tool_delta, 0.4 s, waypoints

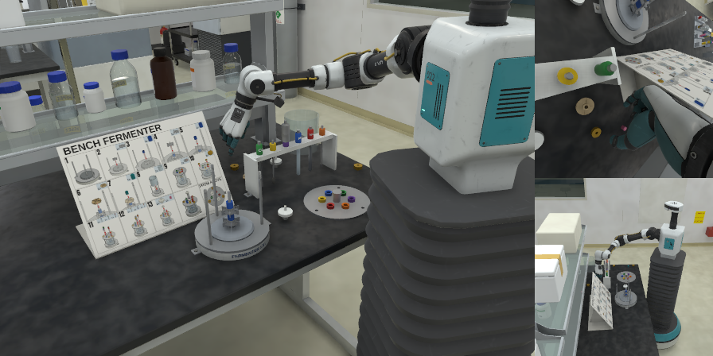R -119 576 1344, -16 86 49, -43 39 -81, 43, tips 15 7 125, 15 87 126, 6 43 74, -10 40 66, -21 39 60. Base. Camera 710, -2 46 89, 100 4 0

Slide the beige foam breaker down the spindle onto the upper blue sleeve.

R507492546482477480499t500500500i500500500m500500500r500500500l500500500 B500500500
